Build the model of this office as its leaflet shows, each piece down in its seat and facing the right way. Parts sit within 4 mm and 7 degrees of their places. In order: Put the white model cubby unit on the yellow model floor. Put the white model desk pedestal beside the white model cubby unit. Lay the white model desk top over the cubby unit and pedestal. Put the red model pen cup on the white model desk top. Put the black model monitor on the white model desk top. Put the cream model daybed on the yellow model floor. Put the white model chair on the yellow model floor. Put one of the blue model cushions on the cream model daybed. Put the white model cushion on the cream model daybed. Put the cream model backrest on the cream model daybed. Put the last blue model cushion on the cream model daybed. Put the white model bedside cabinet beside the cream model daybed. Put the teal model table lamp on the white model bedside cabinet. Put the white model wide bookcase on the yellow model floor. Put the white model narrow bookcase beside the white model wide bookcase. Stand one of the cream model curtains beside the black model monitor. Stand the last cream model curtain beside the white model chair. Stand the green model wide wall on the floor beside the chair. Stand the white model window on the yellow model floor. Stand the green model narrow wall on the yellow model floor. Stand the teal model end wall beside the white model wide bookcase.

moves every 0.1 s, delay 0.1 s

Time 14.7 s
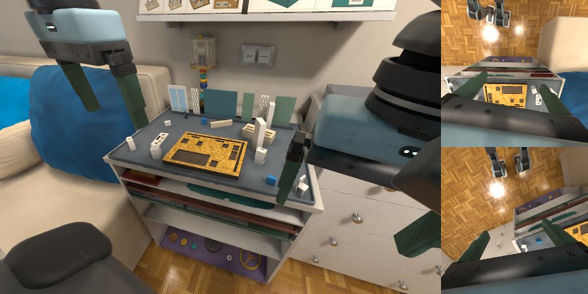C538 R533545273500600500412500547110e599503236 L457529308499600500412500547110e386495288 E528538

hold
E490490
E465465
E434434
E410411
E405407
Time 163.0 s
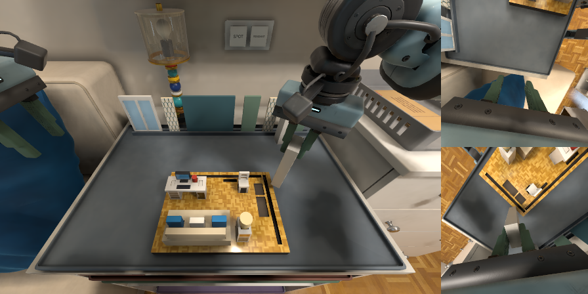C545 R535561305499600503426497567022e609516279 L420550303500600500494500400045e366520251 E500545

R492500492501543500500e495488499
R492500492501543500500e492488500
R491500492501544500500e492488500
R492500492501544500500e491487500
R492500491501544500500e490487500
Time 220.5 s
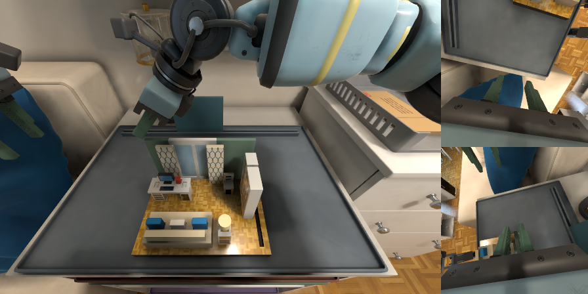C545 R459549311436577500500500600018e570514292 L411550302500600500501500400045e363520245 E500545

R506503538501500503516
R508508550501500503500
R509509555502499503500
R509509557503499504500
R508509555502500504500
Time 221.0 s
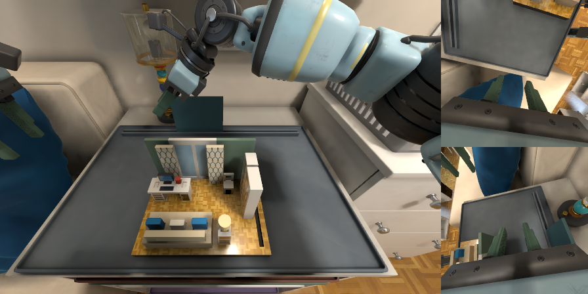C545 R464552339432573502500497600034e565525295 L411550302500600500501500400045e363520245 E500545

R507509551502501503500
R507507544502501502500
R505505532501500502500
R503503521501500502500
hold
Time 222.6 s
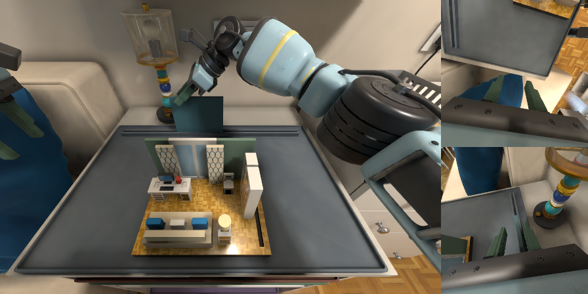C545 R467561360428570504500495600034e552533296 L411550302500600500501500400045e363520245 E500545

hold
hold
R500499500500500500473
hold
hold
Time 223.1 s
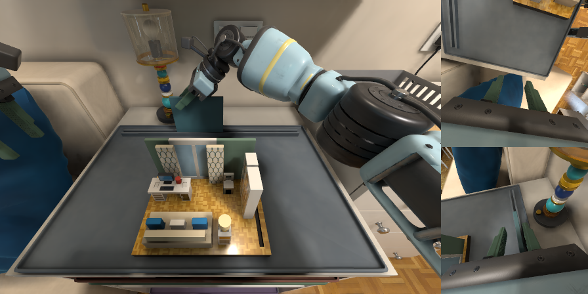C545 R467564360428570504500495600020e552535296 L411550302500600500501500400045e363520245 E500545

hold
hold
R500500500500500500497
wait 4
R500490500
R501481499500499500500
R508481494501497500500
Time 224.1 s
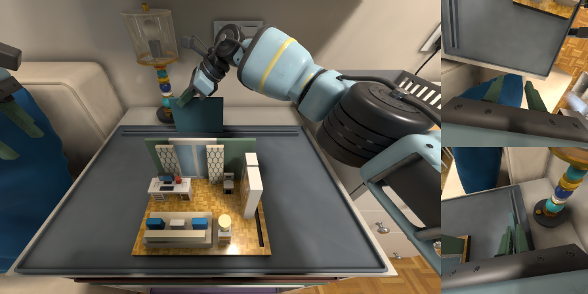C545 R467563360428570504500495600007e552534296 L411550302500600500501500400045e363520245 E500545

R519489488501494499500
R534491481501489499500e539495502
R544491474501485500500e550497499
R550490470501483500500
R552490468501482500500
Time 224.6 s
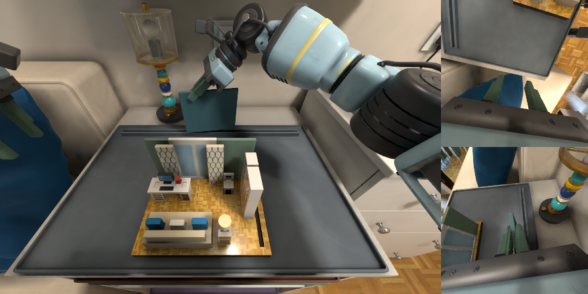C545 R483554350429570492482493598007e573530295 L411550301500600500501500400045e363520245 E500545

R553489468502482500500
R553490468502482500500
R554490468501481501500
R553490467501481501500
R551491464501480500500e533501485
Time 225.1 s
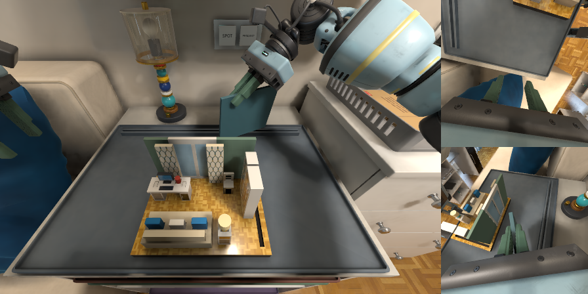C545 R512549333434570472451489587007e596532289 L411549301500600500501500400045e363520245 E500545

R547493459502478500500e530501485
R537497451502474501500e527503485
R526503444501472502500e522507488
R512505440501471502500e514508492
R501507439501471502500e507510496
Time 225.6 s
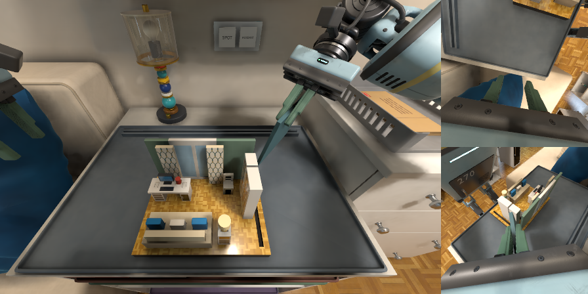C545 R531547311448570451422485561007e608534283 L411550302500600500501500400045e363520245 E500545

R494508440501472502500e499508501
R492512441501473502500e496509503
R491513447501473502500e490508507
R490514460500476502500e485509510
R491513484499485501500
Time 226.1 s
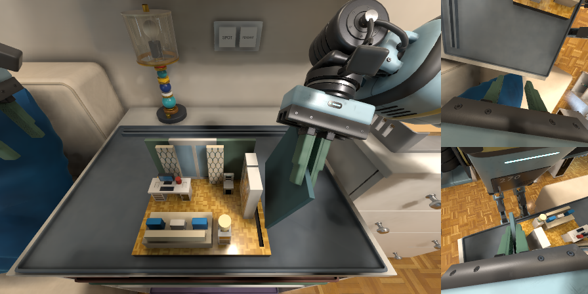C545 R528554277479570432402481510007e606540285 L411550302500600500501500400045e363520245 E500545

R493510506500493501500
R496505510
hold
R500500500
hold
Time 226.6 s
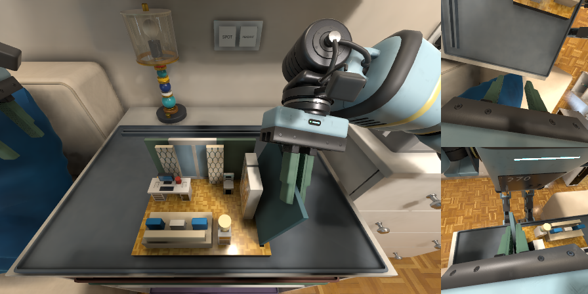C545 R526557277486570430402479500007e602542287 L411550302500600500501500400045e363520245 E500545

hold
R500502501
R500503500
R500504500
R501504500
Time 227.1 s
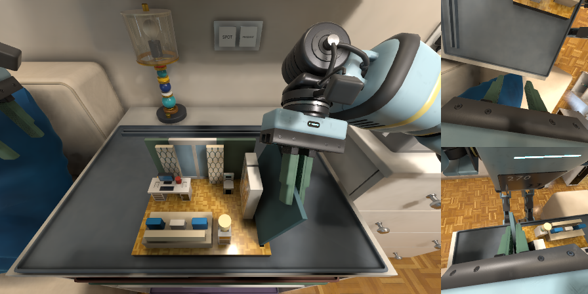C545 R526558277485570430402479500007e602542287 L411550302500600500501500400045e363520245 E500545

R502502498
R503501497500500499500
R498501497500500495500
R493500498500500492500
R490500499499500490500
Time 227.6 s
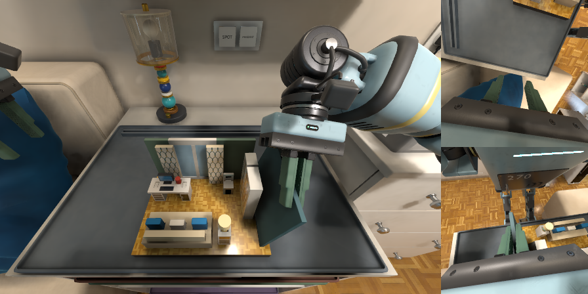C545 R525559276489571430401485500007e601542288 L411550302500600500501500400045e363520245 E500545

R489500500499500490500
R489501501498500490500e481490508
R490502502497500491500e481486507
R494503502e488489504
R497504502499500498500e497495501
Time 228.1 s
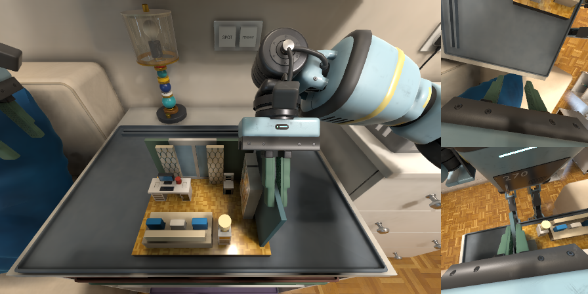C545 R520560277500570428400500500007e592537291 L411551302500600500501500400045e363520245 E500545

R499503501e500498500
Re500500500
hold
hold
hold
R500501500500500500511
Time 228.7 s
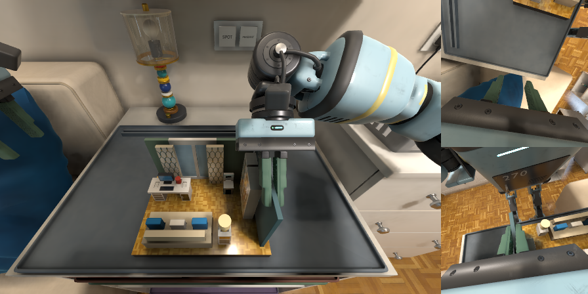C545 R520560277500569428400501501007e592536292 L411550302500600500501500400045e363520245 E500545

hold
hold
hold
R500493500
R500481500
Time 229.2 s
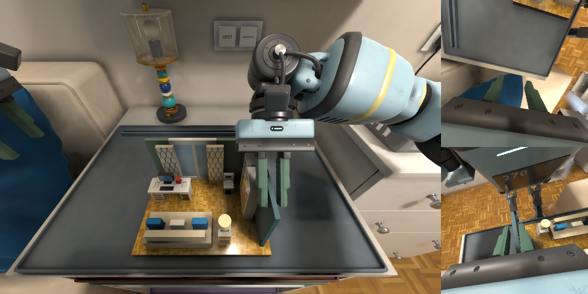C545 R520561277500569428400501500018e592535292 L411550302500600500501500400045e363520245 E500545

R501472500e498483499
R503468501501500500500e500480498
R511475505505500500500e508476493
R525490511512500500500e522474486
R540501517518500500527e536470476
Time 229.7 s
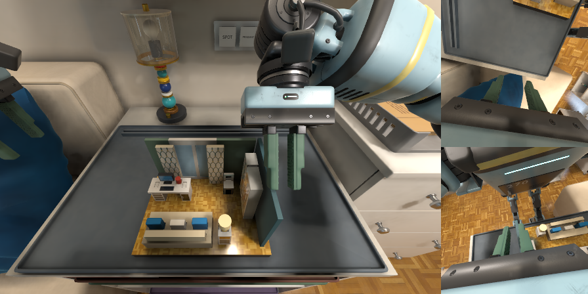C545 R523547279500573432400501501018e596524288 L411550302500600500501500400045e363520245 E500545

R551504522522500500500e544474469
R556504526525500500500e546480464
R558504527527500500500e545487461
R557504527526499500500e543500462
R555503526525499500500e540509463
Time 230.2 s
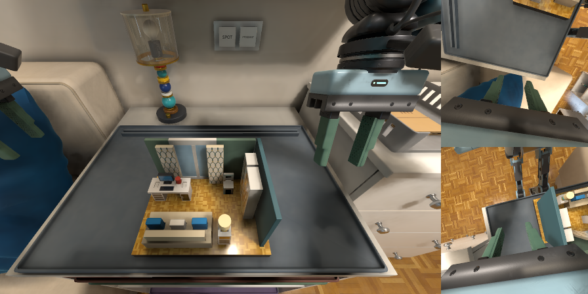C545 R552549292500595470400500501045e620516269 L411550302500600500501500400045e363520245 E500545

R547502523522500499500e531510468
R533501516516500499500e521507476
R518501509509500499500
R507500504
hold
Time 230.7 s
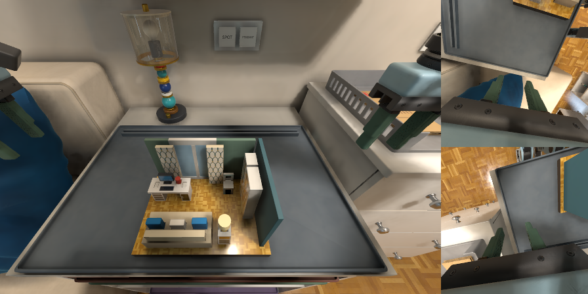C545 R570550301500600499400500500045e630519258 L411550302500600500501500400045e363520245 E500545

hold
hold
R500500500
hold
hold
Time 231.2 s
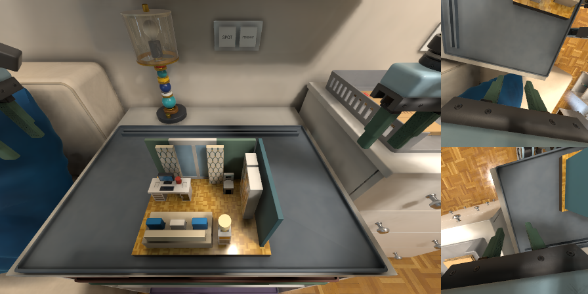C545 R571550302500600500400500500045e630520258 L411550302500600500501500400045e363520245 E500545

hold
hold
hold
hold
hold
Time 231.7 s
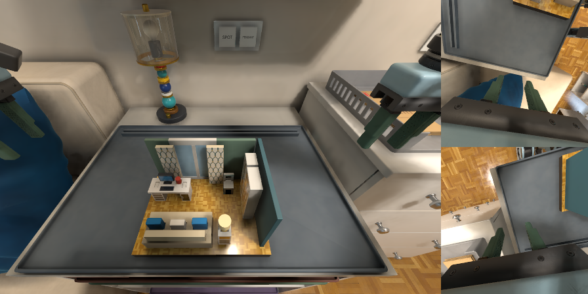C545 R571550302500600500400500500045e630520258 L411550302500600500501500400045e363520245 E500545

hold
hold
hold
hold
hold
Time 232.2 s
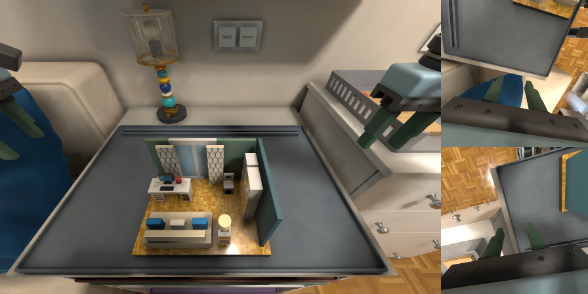C545 R571550302500600500400500500045e630520258 L411550302500600500501500400045e363520245 E500545

hold
hold
hold
hold
hold
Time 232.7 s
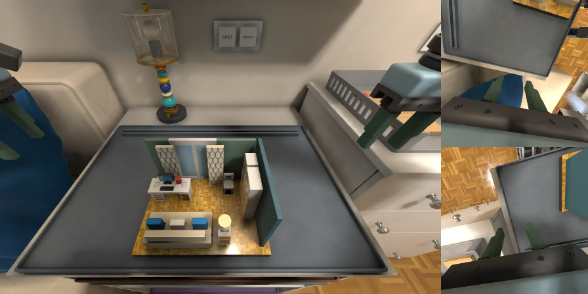C545 R571550302500600500400500500045e630520258 L411550302500600500501500400045e363520245 E500545

hold
hold
hold
hold
hold
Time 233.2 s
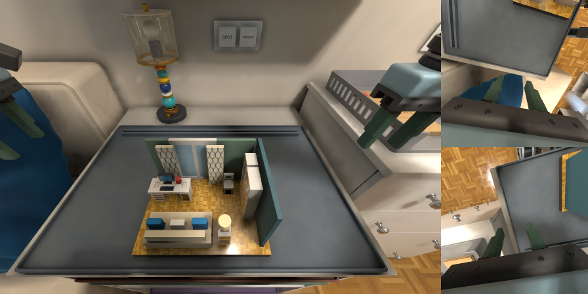C545 R571550302500600500400500500045e630520258 L411550302500600500501500400045e363520245 E500545

done
